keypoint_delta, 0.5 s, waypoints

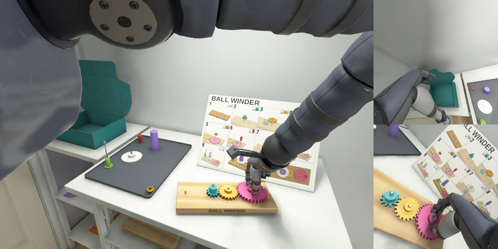R 205 422 505, -1 100 0, 9 0 100, 21, tips 15 27 124, 24 64 125, 6 64 125, -10 43 56, -22 42 51. L -323 -73 786, 0 100 0, 1 0 -100, 96, tips 15 12 123, 21 -106 124, 4 -106 125, -13 -107 122, -28 -104 102. Camera 476, 0 39 92, 100 0 0

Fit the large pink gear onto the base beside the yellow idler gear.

R500504500500500493501500507t500496500i500505500m500504500r500499500l500500500 L500500500
